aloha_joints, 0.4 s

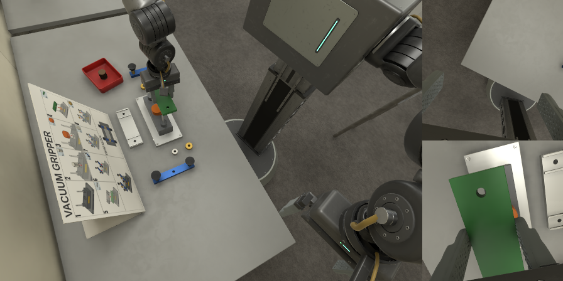R joints 97 30 -112 118 -71 -3 -78, 447 -209 174, 0 0 -100, 96 -28 0, 51. L joints 138 33 -133 94 -74 37 141, 532 342 434, 0 0 -100, 0 -100 0, 110. Torso joints 841. Base. Camera 714 206 840, -38 -25 -89, -73 67 12
[2.403, 0.579, -2.326, 1.649, -1.297, 0.648, 2.467, 1.00, 1.695, 0.532, -1.955, 2.066, -1.234, -0.057, -1.357, 0.47, 0.841, 0.000, 0.000, 0.000]

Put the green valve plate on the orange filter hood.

[2.403, 0.580, -2.326, 1.649, -1.297, 0.648, 2.467, 1.00, 1.683, 0.549, -1.964, 1.997, -1.225, -0.050, -1.441, 0.38, 0.841, 0.000, 0.000, 0.000]
